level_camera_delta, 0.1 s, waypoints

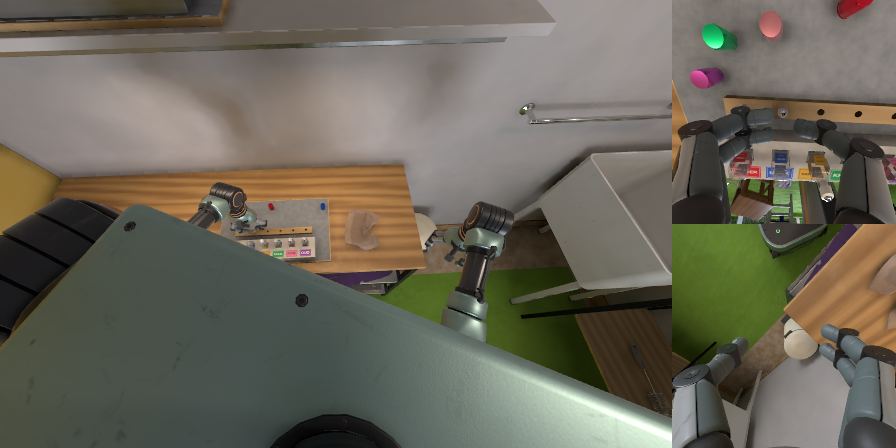R 342 702 234, 0 100 0, -76 0 65, 80, tips 0 -49 146, 12 48 146, -12 48 146. L -317 812 366, 0 100 0, 100 0 6, 19, tips 0 18 130, 12 -17 131, -12 -18 131. Base. Head 22 64. Camera 865, 0 90 43, 100 0 0

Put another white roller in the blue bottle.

R500500500500501500501t500500500i500500500m500500500 L500526500t500499499i500500501m500500500 B500500500 E500500
